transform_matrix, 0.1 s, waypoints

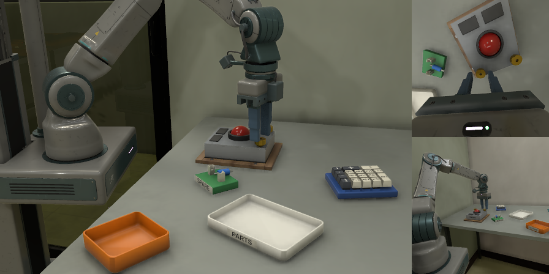R 535 -152 73, 1 0 -100, 51 86 0, 35. Camera 512 -1092 396, -9 94 -33, 100 9 -3
matrix: -0.861 0.508 0.008 0.535 0.508 0.861 0.000 -0.152 -0.006 0.004 -1.000 0.073; gripper: 0.035

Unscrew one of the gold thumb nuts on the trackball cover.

matrix: -0.865 0.502 0.011 0.535 0.502 0.865 -0.002 -0.151 -0.011 0.004 -1.000 0.063
